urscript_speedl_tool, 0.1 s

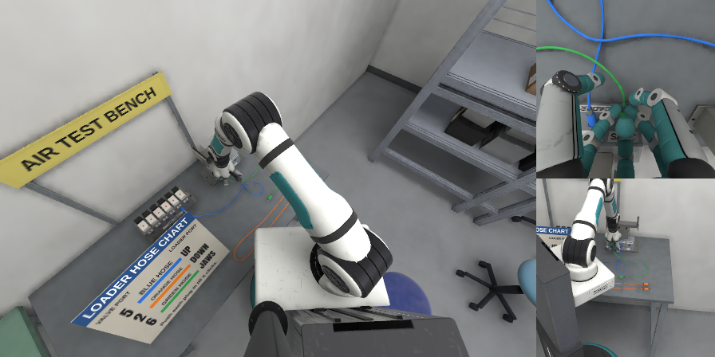R -215 889 501, -10 99 9, -99 -10 4, 41, tips 0 -60 146, 21 -7 146, 4 4 146, 12 -17 93, -11 -8 150. Base. Camera 1797, 0 88 48, 100 0 0

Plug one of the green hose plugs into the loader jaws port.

speedl(in_tool([-0.001, 0.002, -0.008, -0.16, -0.07, 0.01]), a=5)
rq_move(189)
set_thumb([0.000, 0.000, 0.000])
set_index([0.000, 0.000, 0.000])
set_middle([0.000, 0.000, 0.000])
set_ring([0.000, 0.000, 0.000])
set_little([0.000, 0.000, 0.000])
set_base([0.000, 0.000, 0.00])
